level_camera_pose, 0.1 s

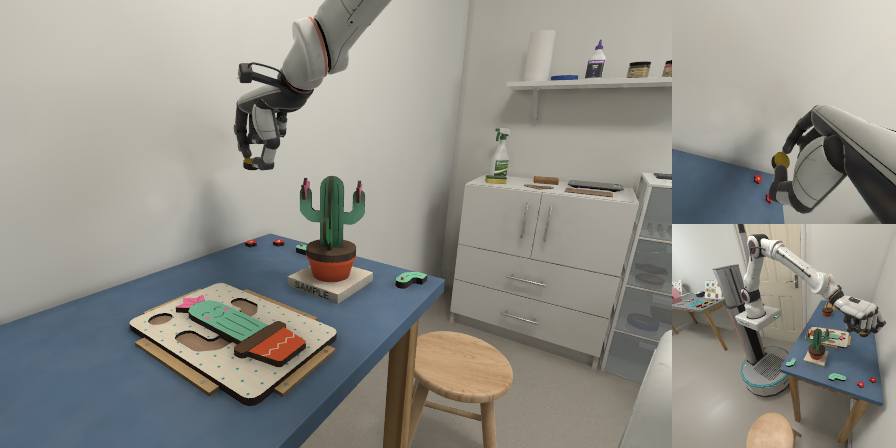R -174 99 773, -21 95 24, -58 -32 75, 13, tips 25 41 155, 25 88 157, 9 64 89, -14 61 80, -31 59 72. Base. Camera 319, 0 28 96, 100 -2 0
R457525443479595524442468575013t500500500i500500500m500500500r500500500l500500500 B500500500

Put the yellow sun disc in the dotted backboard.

R454525441478595524445468577000t501509497i501491496m500499501r499500500l501500500
